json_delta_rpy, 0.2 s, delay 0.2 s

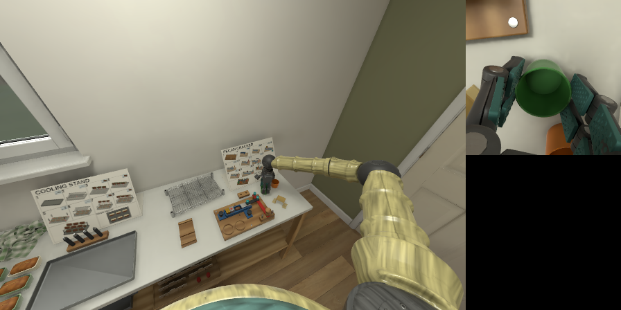R 758 -452 45, -1 0 -100, 96 -28 -1, 53. Base. Camera 134 -27 865, 77 -24 -60, -30 -95 0

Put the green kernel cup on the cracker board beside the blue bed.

{"arm": {"position": {"x": -0.5, "y": 0.0, "z": 16.2}, "grip": 0.45}}
